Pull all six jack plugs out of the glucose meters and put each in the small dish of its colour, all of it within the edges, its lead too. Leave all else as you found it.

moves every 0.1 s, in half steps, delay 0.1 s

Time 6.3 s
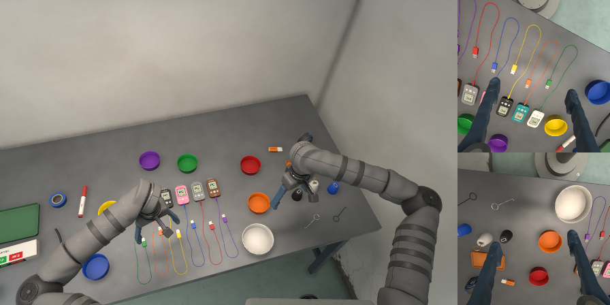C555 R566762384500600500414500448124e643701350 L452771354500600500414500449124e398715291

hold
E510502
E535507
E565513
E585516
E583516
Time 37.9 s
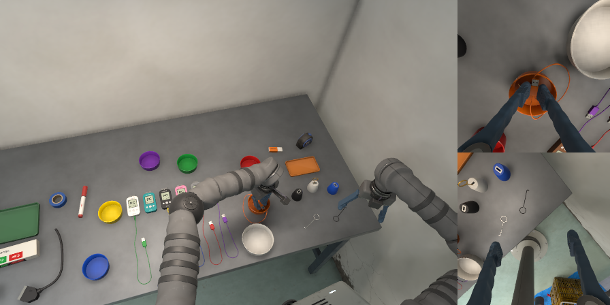C555 R627762370500600500595500468124e683718312 L546802394500600500420500439013e481713347

hold
hold
hold
hold
hold
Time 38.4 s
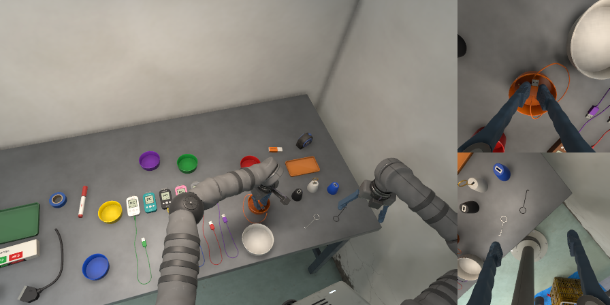C555 R627762370500600500595500468124e683718312 L545802394500600500421500439013e481713347

hold
hold
hold
hold
hold
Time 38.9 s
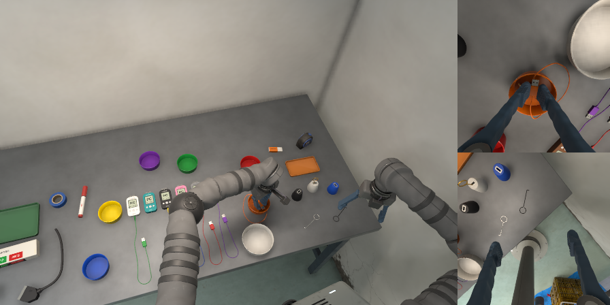C555 R627762370500600500595500468124e683718312 L545802394500600500421500439013e481713347

hold
hold
L500500500502500501511
hold
hold
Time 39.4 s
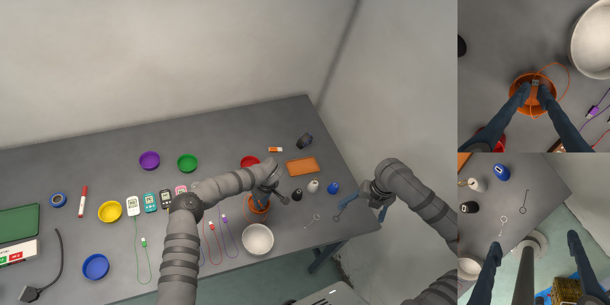C555 R627762370500600500595500468124e683718312 L546802394500600500420500439013e481713347

L499500502500500500500
hold
hold
hold
L500494500
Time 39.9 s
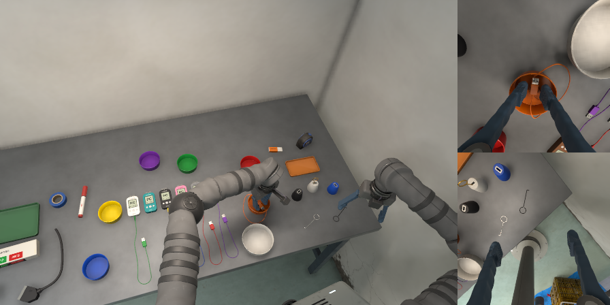C555 R627762370500600500595500468124e683718312 L545802395500600500420500439024e481713347

L500488500
L500476500
L500468500
L500460500
L500458500498500499540
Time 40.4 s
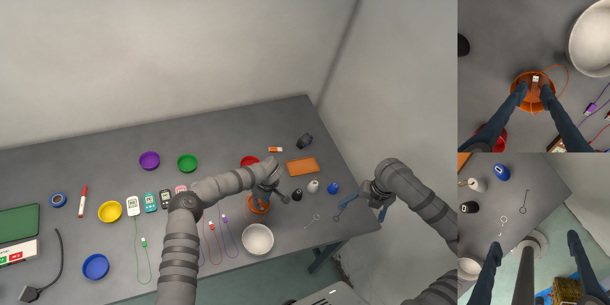C555 R627762370500600500595500468124e683718312 L545798395500600500420500439024e480710347

L501460498489488485540
L503466497476470464540
L505470498462454447540
L505470498452448438540
L506472501449452441540
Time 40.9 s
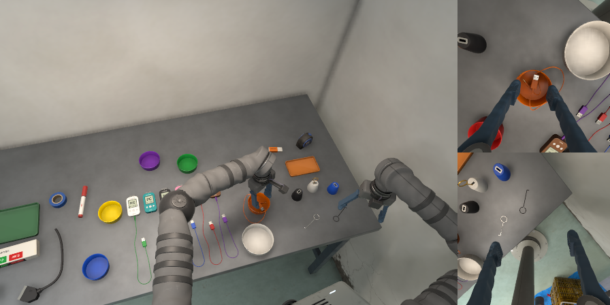C555 R627762370500600500595500468124e683718312 L546791394516598491430505429063e473711347

L504474500454458450540
L502482501465472465540
L503490499482486481540
L502498501492496492519
hold
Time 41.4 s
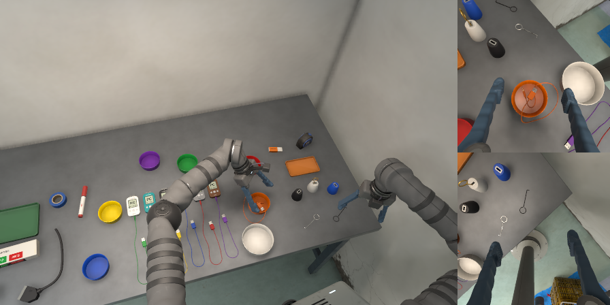C555 R627762370500600500595500468124e683718312 L547786394552581473453500412124e465722345

L500500500
hold
hold
hold
L499506491494480515472
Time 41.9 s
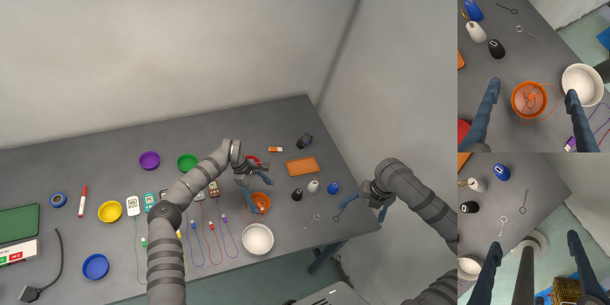C555 R627762370500600500595500468124e683718312 L547786394552581472453500412124e465722345

L499510482485456530500
L500514474478432545500
L500516470475418553500
L501516468477408553500
L500518465482402553500
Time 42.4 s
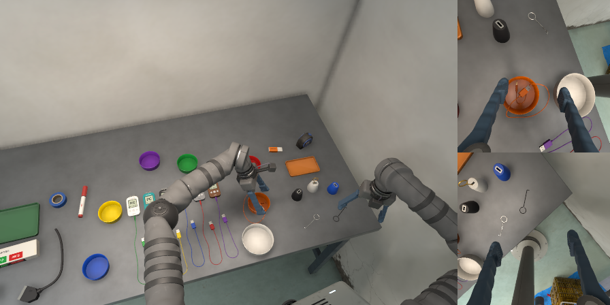C555 R627762370500600500595500468124e683718312 L547788390539590480493481402096e463718345

L497516466487398551500e513472506
L497516466492396549500
L499516467497396547500
L499516467502396542500
L500512470505408535500
